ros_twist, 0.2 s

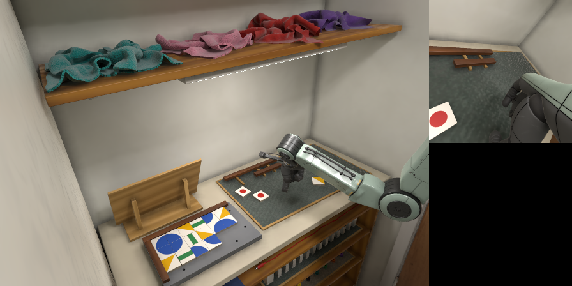R 525 147 64, -5 8 -100, 56 -83 -9, 34, tips 20 19 134, 21 93 136, 8 52 90, -14 48 79. Camera -152 783 769, 79 -38 -48, -46 -89 -6

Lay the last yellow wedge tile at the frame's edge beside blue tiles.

twist: {linear: {x: 0.013, y: -0.286, z: 0.002}, angular: {x: -0.11, y: -0.08, z: 0.50}}
gripper: {position: 0.035}
thumb: {thumb_x: 0.000, thumb_y: 0.000, thumb_z: 0.000}
index: {index_x: 0.000, index_y: 0.000, index_z: 0.000}
middle: {middle_x: 0.000, middle_y: 0.000, middle_z: 0.000}
ring: {ring_x: 0.000, ring_y: 0.000, ring_z: 0.000}
